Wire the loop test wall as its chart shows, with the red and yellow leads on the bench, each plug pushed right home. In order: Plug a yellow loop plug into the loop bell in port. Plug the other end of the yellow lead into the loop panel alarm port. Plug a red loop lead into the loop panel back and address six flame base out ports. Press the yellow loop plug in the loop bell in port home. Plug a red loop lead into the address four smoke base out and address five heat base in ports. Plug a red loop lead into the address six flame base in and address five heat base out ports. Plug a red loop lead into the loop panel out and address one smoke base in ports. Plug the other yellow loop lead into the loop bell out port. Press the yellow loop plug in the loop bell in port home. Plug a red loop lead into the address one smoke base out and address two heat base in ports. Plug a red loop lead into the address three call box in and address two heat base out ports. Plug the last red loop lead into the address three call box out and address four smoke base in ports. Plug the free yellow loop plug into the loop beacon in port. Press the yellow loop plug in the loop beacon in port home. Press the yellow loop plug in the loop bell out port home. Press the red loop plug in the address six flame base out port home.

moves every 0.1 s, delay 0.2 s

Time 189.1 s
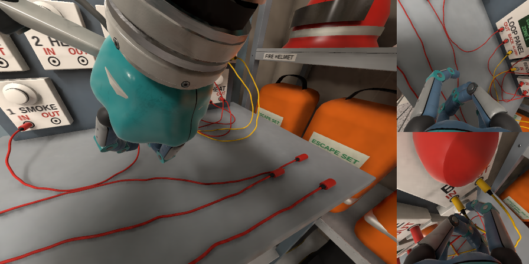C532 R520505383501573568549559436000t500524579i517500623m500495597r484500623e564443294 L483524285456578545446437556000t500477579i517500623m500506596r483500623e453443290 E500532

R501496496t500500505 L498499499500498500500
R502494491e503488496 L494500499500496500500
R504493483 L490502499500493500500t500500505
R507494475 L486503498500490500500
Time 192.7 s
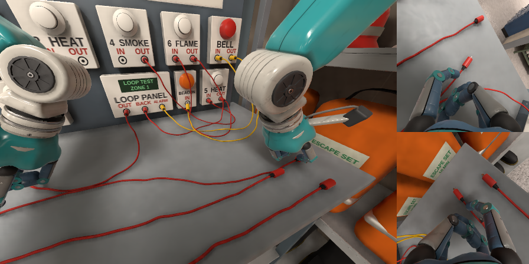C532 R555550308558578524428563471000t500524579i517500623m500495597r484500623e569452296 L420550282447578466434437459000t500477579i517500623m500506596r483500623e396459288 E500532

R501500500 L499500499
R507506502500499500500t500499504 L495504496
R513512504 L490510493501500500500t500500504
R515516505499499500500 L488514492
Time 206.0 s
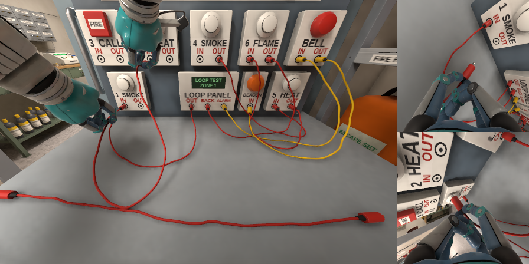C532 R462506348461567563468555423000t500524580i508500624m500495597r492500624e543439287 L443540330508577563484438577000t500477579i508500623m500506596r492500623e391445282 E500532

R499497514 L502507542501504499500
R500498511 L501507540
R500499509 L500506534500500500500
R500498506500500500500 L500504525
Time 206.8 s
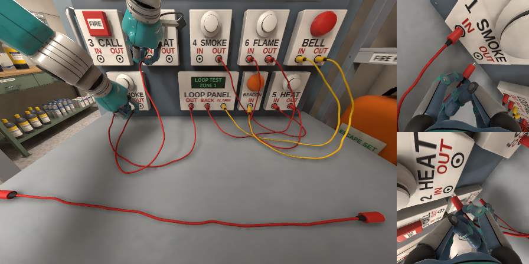C532 R461505357461567563468555422000t500524579i508500624m500495597r492500624e541445289 L444545356514577563489438578000t500477579i508500623m500506595r492500623e401450289 E500532

L500498499
hold
hold
R500497502499500500500 L500498502498500500500
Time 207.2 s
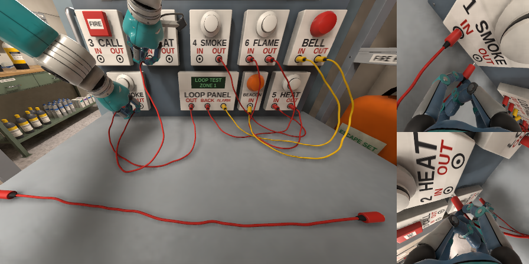C532 R461505357461567563468555422000t500524580i508500624m500495597r492500624e541445289 L444546356514576563489438578000t500477579i508500623m500506596r492500623e401450289 E500532

R501497505498500500500 L500498506496501500500
R501497507497500500500 L501497509497501500500e511495503
R501498507 L500497508498500500500e506499502
R499498505 L499498506e503503502
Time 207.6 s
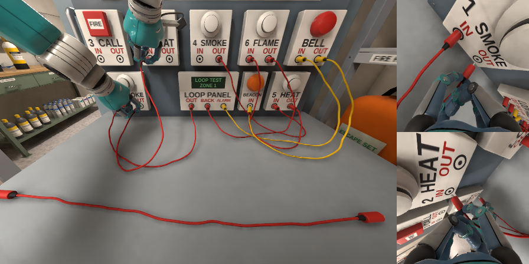C532 R462505358461568562468553421000t500524579i508500624m500495597r492500624e541447290 L444546358514579560490441580000t500477579i508500623m500506596r492500623e405448290 E500532

R499498504 L499498504e501502501
L500498502e500503501
L500498502e500500500
Le500501500
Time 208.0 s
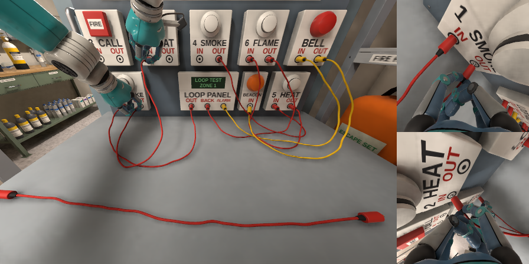C532 R461505361461569561469552421000t500524580i508500624m500495597r492500624e540449290 L444546361514579559490442581000t500477579i508500623m500506596r492500623e406449290 E500532

hold
hold
hold
hold
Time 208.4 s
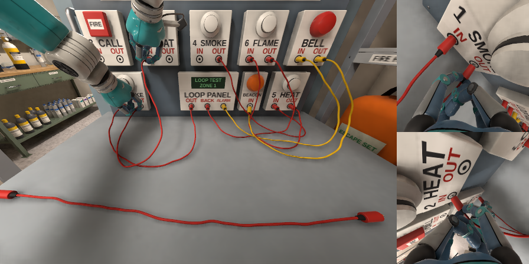C532 R461505361461569561469552421000t500524580i508500624m500495597r492500624e541449290 L444545361514580559490442581000t500477579i508500623m500506596r492500623e406449290 E500532

R501498504 L500498503
R501498506 L500497506e501502501
R501499509i498500500r502500500 L500497509e501503501
R501499511i497500499r503500499 L499499511e502505502
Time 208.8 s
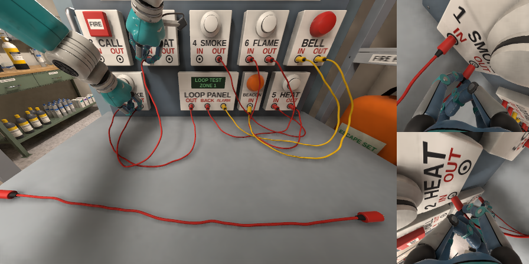C532 R461504362461569561469552421000t500524580i508500624m500495597r492500624e540450290 L444545361514580559490442581000t500477579i508500623m500506595r492500623e406449291 E500532

R502499510t500499504i496500498r504500499 L499499510i498500500m500506490r503500500e502504502
Ri494500497r506500498 Li497500500r504500500e499504501
R501500504i493500496r507500497 L499498504i495500500r506500500
R501500501t500500505i491500495r507500496 L499498501i493500498r507500498e492505498
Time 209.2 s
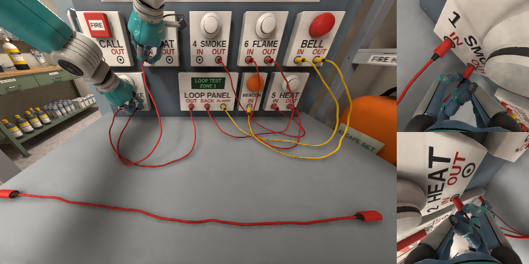C532 R461505363461569561469552420000t500524579i509500624m500495597r492500624e540452291 L444546363514580559490442581000t500477579i509500624m500506596r491500624e406451291 E500532

R501500500i489500494 L499498501t500500505i492500497r509500496e493503498
R501499501 Li490500495r508500495e497501499
hold
hold
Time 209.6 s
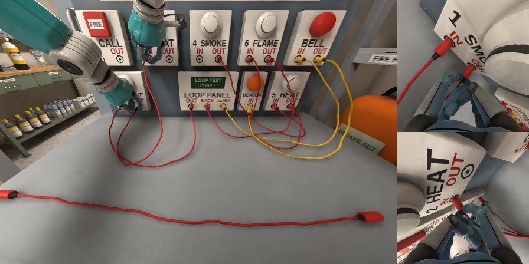C532 R462505363461569561468552421000t500524579i508500624m500495597r492500624e540451290 L444545362514580559490442581000t500477579i508500625m500506596r492500625e404451290 E500532

hold
Li506500500r494500500
hold
Lt500500504i506500500r494500500
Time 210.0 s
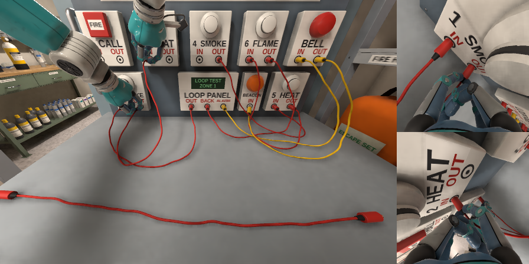C532 R462505363461569561469552421000t500524580i508500624m500495597r492500624e540451290 L444545362514580559490442581000t500477579i508500625m500506596r491500625e404452290 E500532

Li506500500r492500501
Li504500501r495500501
Lt500500505i503500500r499500500
Lr501500499
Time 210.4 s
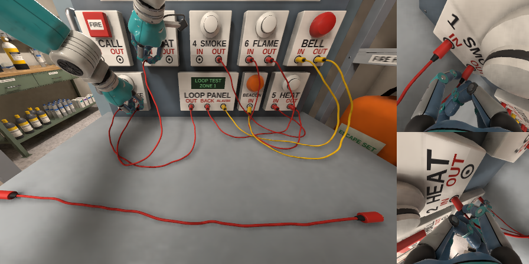C532 R462505363461569561469552421000t500524580i508500624m500495597r492500624e540451290 L443545363514579559489442581000t500477579i514500624m500506596r484500625e404452290 E500532

Lt500500506i501500499
hold
Lr500500499
hold
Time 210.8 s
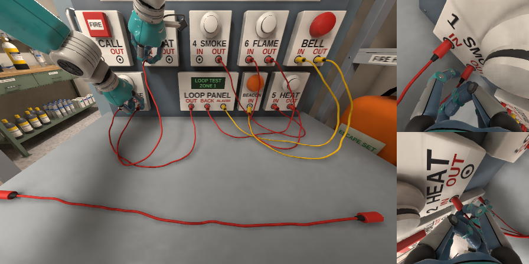C532 R462505363461569561469552421000t500524580i508500624m500495597r492500624e540451290 L443545363514579559489442581000t500476579i516500624m500506596r484500624e404452290 E500532

Lt500500504
Rt500499504i506500500r494500500 Lt500501504
hold
Ri506500500r494500500
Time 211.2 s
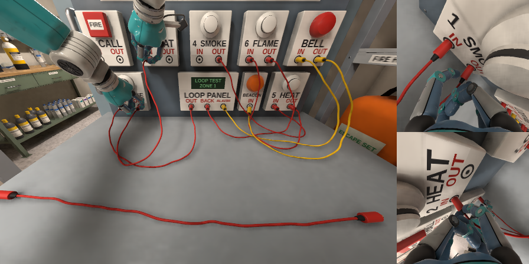C532 R462505363461569561469552421000t500524580i508500624m500495597r492500624e540451290 L443545363514579559489442581000t500476579i516500624m500505596r484500623e404452290 E500532

Rt500500505i506500500r494500500 Lt500500505
Rt500500506i504500501r493500500
Ri502500501r497500501 Lt500500506
Ri501500500r499500500
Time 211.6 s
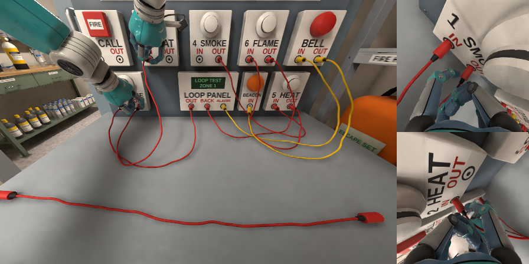C532 R462505363461569561468552421000t500524579i515500623m500495597r485500623e540451290 L443545363514579559489442581000t500477579i516500624m500506596r484500623e404452290 E500532

Rr501500500
Rt500499504
Rm500493490 Lt500500504
hold
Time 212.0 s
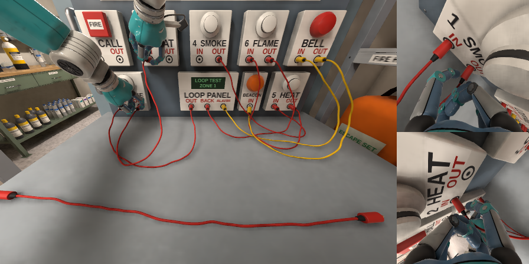C532 R462505363461569561468552421000t500524580i516500623m500495597r483500624e540451290 L443545363514579559489442581000t500476580i516500624m500505596r484500623e404452290 E500532

hold
R501497495 L500496496
R503494491t500500505 L499493491t500500505
R506492482 L499488482
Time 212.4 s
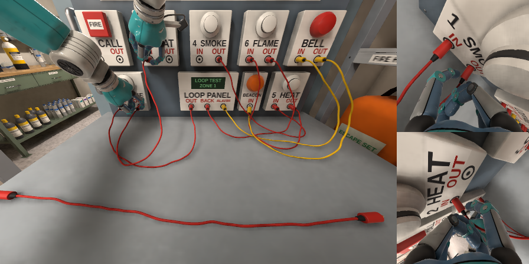C532 R462505363461569561468552421000t500523579i516500623m500495597r483500624e541450290 L443545363514579559489442581000t500476579i516500624m500505596r484500623e403451290 E500532

R509494473e513471496 L498484473
R513497462 L499479462
R516502454500501500500m500494490 L499476454t500500506
R522508450499504499500t500500504 L499475448500499500500
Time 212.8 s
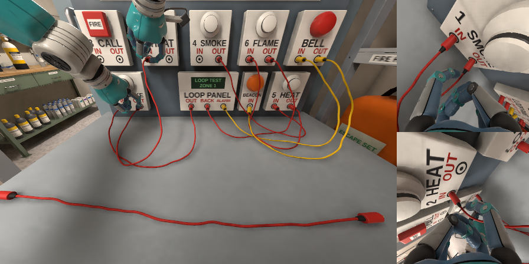C532 R465503354461569561469552421000t500524580i516500623m500495597r483500624e546439288 L443540354514579559489442581000t500476579i516500624m500506596r484500623e395446285 E500532

R528512451498509498500m500494490 L499476447499497500500t500501504
R534515456496515496500 L497482451499493501500t500501504
R539516461494519495500e501486492 L495489459499487502500
R542518466493523494500 L493497470499481502500
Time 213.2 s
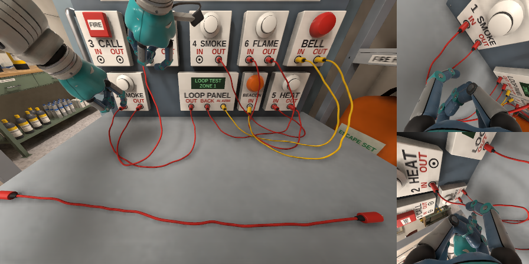C532 R475507334468571563463552423000t500523580i516500623m500495596r483500624e552429286 L442530332512580559487442580000t500476579i516500624m500505596r484500623e386440276 E500532

R545518468493526493500t500500505 L491502478498476503500t500500505
R546518469493527492500 L490506482498474503500
R547519469493527492500m500494490 L489507483498473503500t500500506
R547519469493527492500e496502500 L489508481498472503500
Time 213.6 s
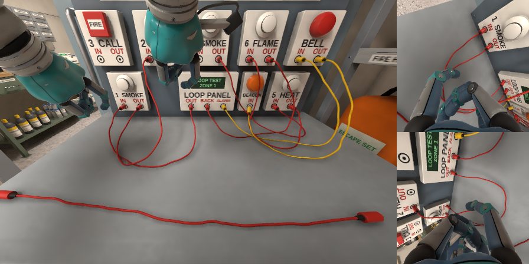C532 R494515320496578562443549434000t500524579i516500623m500494596r483500624e551426283 L438530320491581558466442574000t500476579i516500624m500506596r484500623e389440278 E500532

R546519470493527492500e497504502 L489508478498472503500
R546519470493527493500t500500504e500507504 L489507475498473503500
R546519470493526493500e503510506 L489507473498473503500t500500504e517507512
R546518470493526493500e506511508 L489507475498472504500t500501504
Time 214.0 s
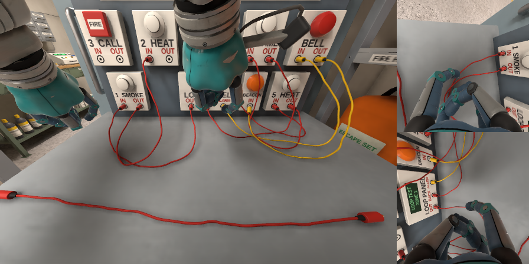C532 R515523307528582550427551455000t500524580i516500623m500495596r483500624e550427284 L433533312466581548441442556000t500476580i516500624m500505596r484500623e396444284 E500532

R546518470493526493500e509512509 L489507478498472504500
R546519471493526492500t500500505 L488508480498472503500
R545519472493525493500 L487509480498473503500t500500505
R543521473494522494500 L488511479498477502500
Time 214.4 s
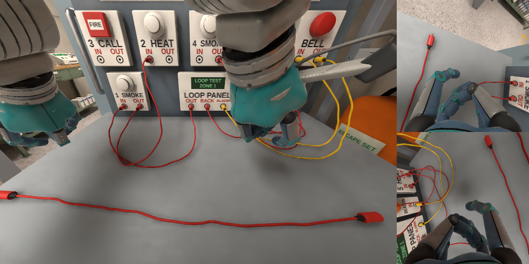C532 R535532294551582526420556480000t500524579i516500623m500495596r483500624e554433288 L428537301446580527426440531000t500477579i516500624m500506596r484500623e401448288 E500532

R539523475495518495500 L489515479499482502500t500500506
R532524480497512496500t500500506 L488519480499487502500
R524523484499507498500m500494491 L489521482499493501500
R516518489t500499504e502514505 L491517486500497500500
